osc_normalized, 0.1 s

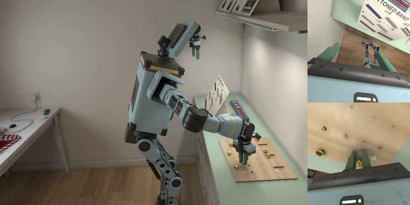R 386 -510 835, -1 0 -100, 41 -91 0, 17. L 380 337 1249, 0 0 -100, 0 -100 0, 110. Base. Camera -146 -1555 1670, 7 92 -37, 99 -12 -10

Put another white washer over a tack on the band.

[0.027, -0.006, 0.076, 0.000, -0.004, -0.014, 0.77, 0.000, 0.000, 0.000, 0.000, 0.000, 0.000, -1.00, 0.000, 0.000, 0.000]
